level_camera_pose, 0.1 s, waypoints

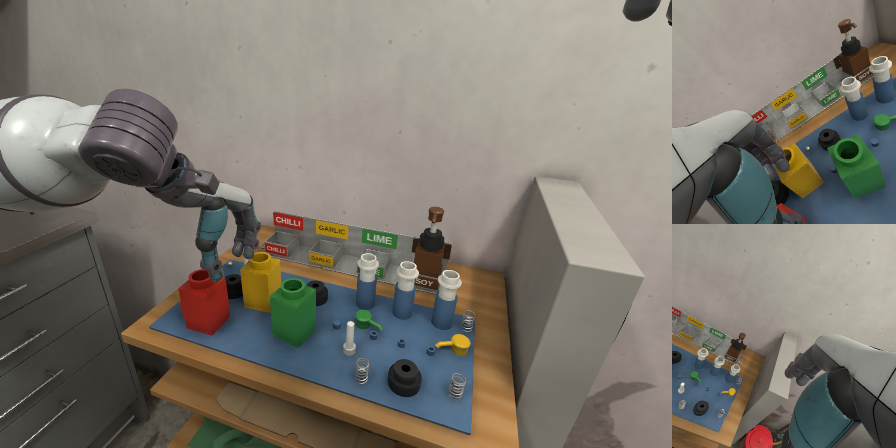R 175 -37 209, 0 100 0, 46 0 89, 119, tips 21 -14 152, 30 130 154, 6 130 155. L -167 322 512, 0 100 0, -37 1 -93, 55, tips 21 -20 153, 30 -96 155, 6 -96 154. Camera 472, 1 44 90, 100 -2 0
R544491302500600500546500589119t500500500i500500500m500500500 L458580378500600500463501407055t500500500i500500500m500500500

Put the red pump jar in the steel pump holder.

L456581378500600500462501407055
